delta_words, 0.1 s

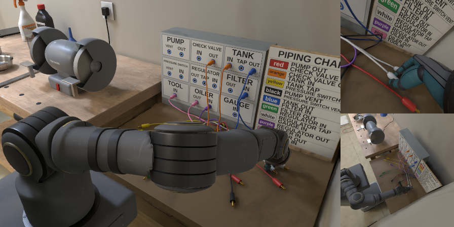R 290 537 598, -9 96 25, 87 -5 50, 2, tips 13 28 104, 13 49 105, 6 37 58. Base. Camera 550, 0 51 86, 100 1 0

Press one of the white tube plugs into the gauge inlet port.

R down 1 tipaway 0 close 2t501520492i504482492m500500497 B500500500
